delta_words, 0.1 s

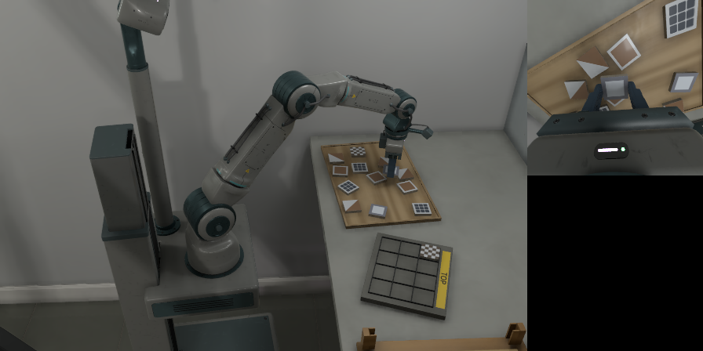R 361 1034 1380, 0 100 0, -26 0 -97, 46. Base. Camera 1096, -2 61 80, 100 3 0

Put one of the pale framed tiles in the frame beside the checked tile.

R left 1 up 1 near 66 cw 1 close 4 B500500500
